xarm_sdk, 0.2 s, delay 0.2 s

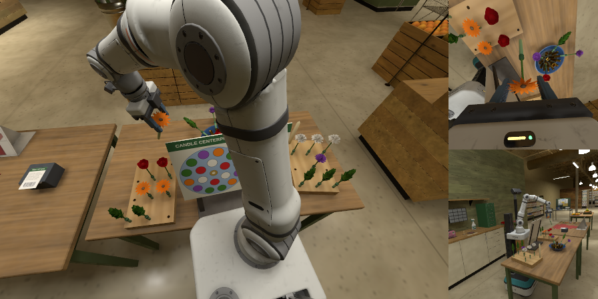R 459 241 414, 6 -24 -97, 91 -38 15, 58. Base. Head -14 54. Camera -5 133 830, 57 -14 -81, -24 -97 0
arm.set_servo_cartesian([458.6, 241.2, 414.3, 171.1, 11.1, 65.5])
arm.set_gripper_position(451)
base.move(0.0, 0.0, 0.0)
head.move(-13.7, 53.8)

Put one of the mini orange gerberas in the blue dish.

arm.set_servo_cartesian([468.1, 136.5, 424.0, 174.3, 3.0, 52.4])
arm.set_gripper_position(431)
